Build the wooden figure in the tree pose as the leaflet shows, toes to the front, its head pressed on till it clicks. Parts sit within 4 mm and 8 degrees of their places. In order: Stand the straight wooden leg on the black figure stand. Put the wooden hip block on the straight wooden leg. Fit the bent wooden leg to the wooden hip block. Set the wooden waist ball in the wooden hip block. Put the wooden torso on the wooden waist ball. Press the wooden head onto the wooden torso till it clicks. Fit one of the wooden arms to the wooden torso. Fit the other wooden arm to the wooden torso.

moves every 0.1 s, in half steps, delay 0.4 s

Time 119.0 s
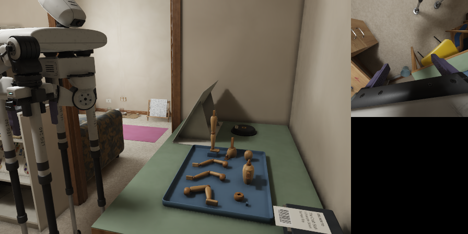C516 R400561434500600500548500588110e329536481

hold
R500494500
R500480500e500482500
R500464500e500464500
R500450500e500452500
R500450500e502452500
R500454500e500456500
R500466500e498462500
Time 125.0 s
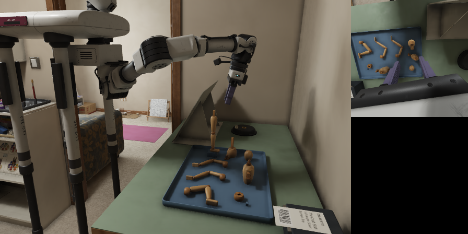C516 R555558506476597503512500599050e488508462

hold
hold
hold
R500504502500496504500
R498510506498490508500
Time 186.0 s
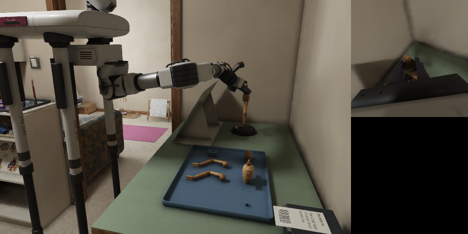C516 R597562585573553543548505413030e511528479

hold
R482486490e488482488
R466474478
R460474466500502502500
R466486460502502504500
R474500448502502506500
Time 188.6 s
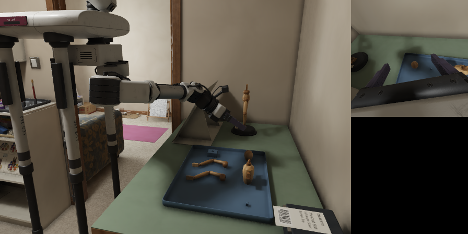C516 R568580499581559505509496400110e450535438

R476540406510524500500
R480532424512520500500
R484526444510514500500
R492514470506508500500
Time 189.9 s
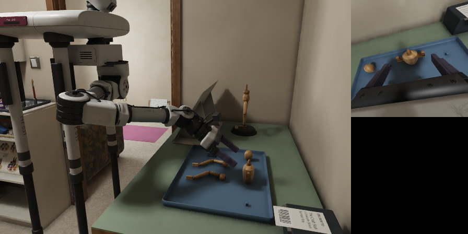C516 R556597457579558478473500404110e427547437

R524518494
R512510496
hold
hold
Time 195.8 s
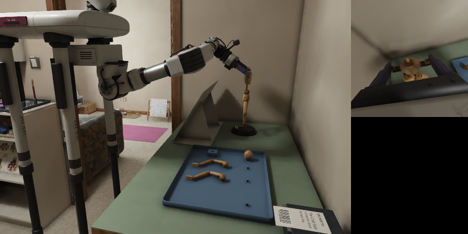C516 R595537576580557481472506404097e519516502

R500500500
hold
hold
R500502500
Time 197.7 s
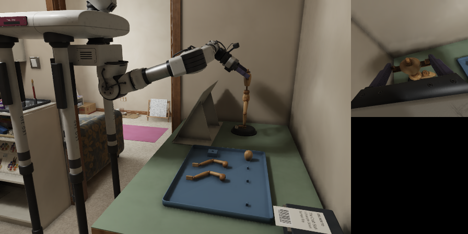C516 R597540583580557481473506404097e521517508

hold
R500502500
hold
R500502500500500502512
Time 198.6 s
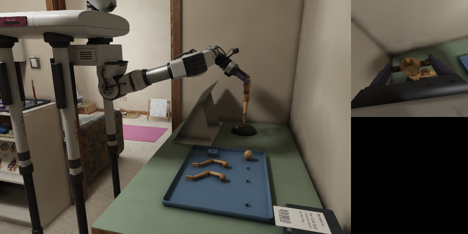C516 R597546583580557481473506404097e521521508

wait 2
R480486506
R460472510
R448466508500498500500
R450474500502496504500
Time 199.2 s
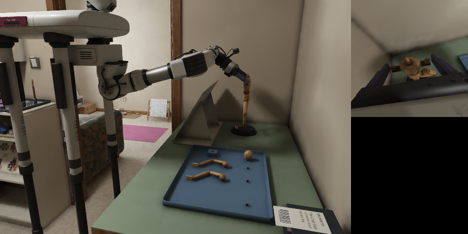C516 R597547583580557481473506404109e521521508

R454486488502494508500
R460498478504492510500
R464512466506488512500e482506436
R470524454510486512495
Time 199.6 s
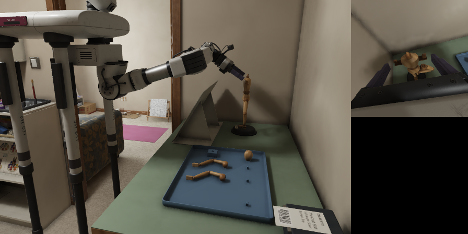C516 R589542585580557482474506404109e521518507

R478538434518484512500
R484550420526484510486
R488554410530484506500
R492552410530486502476
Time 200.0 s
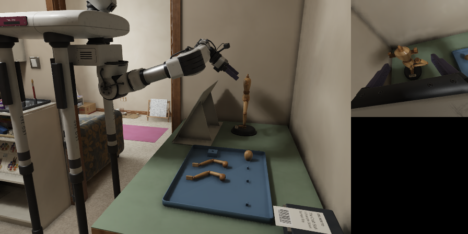C516 R581542579577564490481508402109e518518499

R494550410528488500500
R496550408524490498467
R498552406518492494500e404586416
R498554406514492490481e396578426
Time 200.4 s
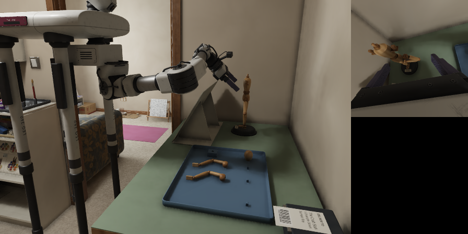C516 R577552563573568510491524403109e510531476

R496554406506492488500e398572442
R496558406500490488491
R496562408492490488500
R494566410486492488494
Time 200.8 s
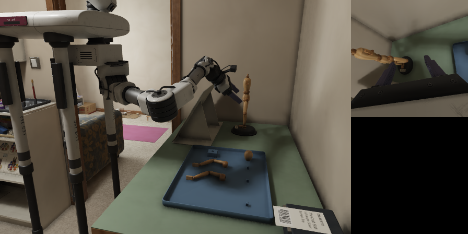C516 R577562544573563525498539408069e492550456

R492570414480492488500
R490574416478490490500
R486578418474488492500
R484580422472488492500
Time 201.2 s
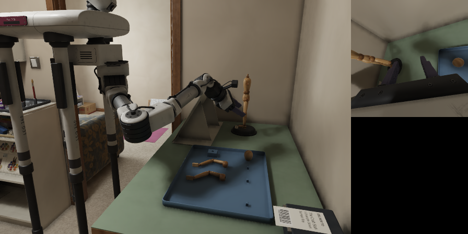C516 R576574525577557530508538408051e471563446

R480578430470488494500
R478574438472490496500
R480560452476490498500
R486544466484492498500
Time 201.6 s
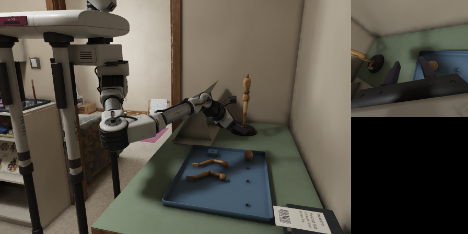C516 R574590508579556526517521404051e455568442

R492522482
R496508494496500500500
hold
hold
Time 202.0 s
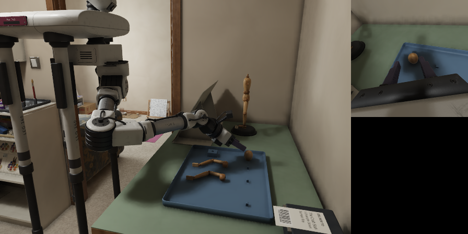C516 R570603496579557522525503403051e444568440

hold
R518516504
R538530510
R548538514
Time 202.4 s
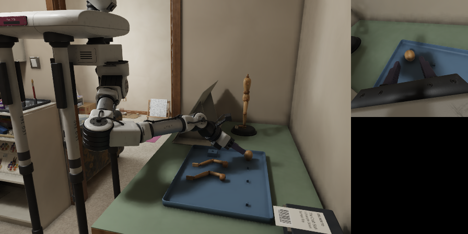C516 R569605495579558521526500403051e443568440

R544534512
R534526508
R524520506
R514510504
hold
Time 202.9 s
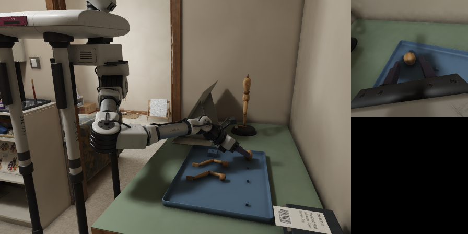C516 R575610497579558521526500403051e449571441

hold
R498500500500500500460
R500500500500500500460
R500500500500500500460
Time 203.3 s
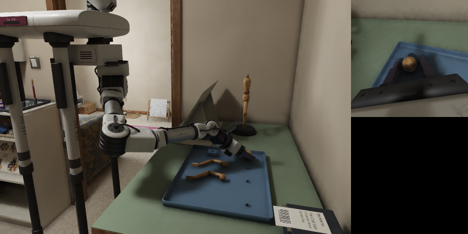C516 R581614498579558521526500403051e454573443

hold
R500500500500500500460
R500500500500500500466
hold
hold
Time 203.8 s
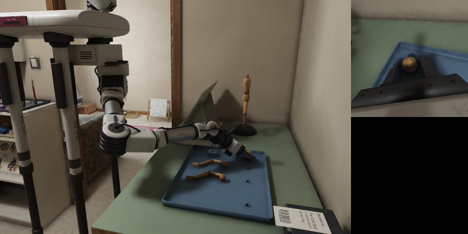C516 R581614498579558521525500403045e454574443

R500478500e500490496
R500456502e504474492
R502440508500496500500e510460490
R504436520500492500500e518456492
R508436538498488500500
R512434554498484500500
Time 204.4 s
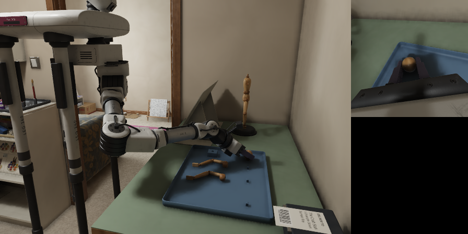C516 R581613498579557521525500403033e454573443

R514426570500484500500
R516420576502486500500
R516416580504492502500
R516416578506496504500
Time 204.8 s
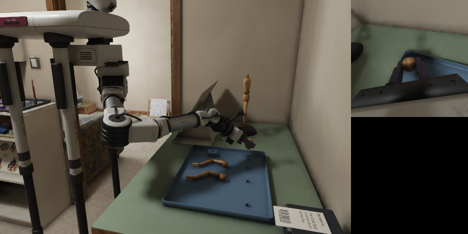C516 R582600502578558524530500405032e458564441

R516416580508500504500
R518418578508504504500
R518418578508506504500
R518418578508508502500
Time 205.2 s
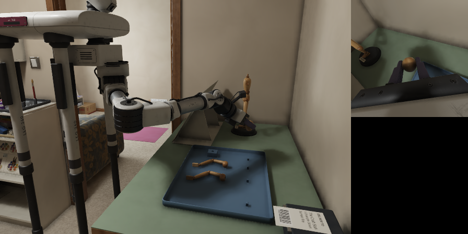C516 R585585517575558532539501408032e468553443

R518416576506510500500
R518416576504512498500
R518416576502510498500
R518416576500510496500
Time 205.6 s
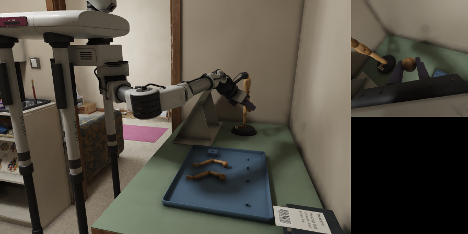C516 R588568533574559534537507407032e482545449

R518418574498508494500
R516424570496506494500e544436564
R512438556494504494500
R508454542494504494500
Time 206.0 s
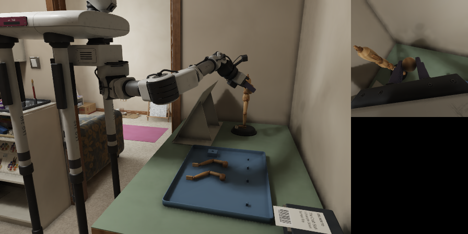C516 R592551549576557530530510405032e495535458

R504476522
hold
hold
hold
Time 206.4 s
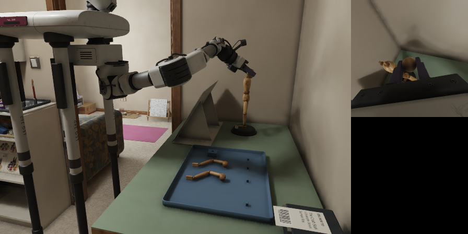C516 R595535563579555525526506404032e504522471

R500500500
hold
hold
R502502522
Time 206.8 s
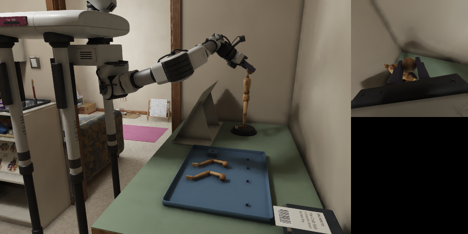C516 R595532566581554524525505403032e505520474

R506504548
R508504568
R510504570
R508502562
R506502548
R502500526
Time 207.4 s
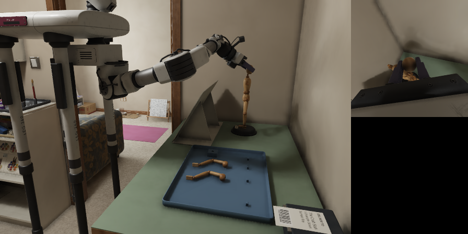C516 R596533572580554524525505403032e508520477

R500500510
hold
hold
hold
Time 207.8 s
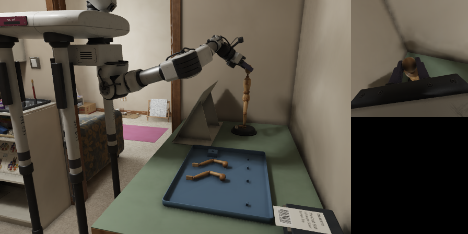C516 R597533584581554524525505403032e514519487

R500502498
R498506498
R500508498
R500510500
R500510500
R500512500
hold
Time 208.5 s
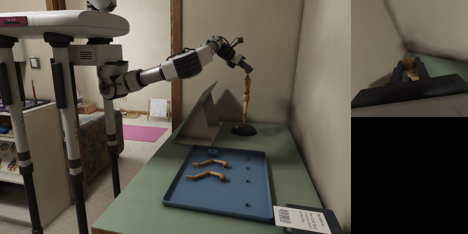C516 R597533584581554524525505403032e514519488

hold
hold
R500514502e500496502
R500520502
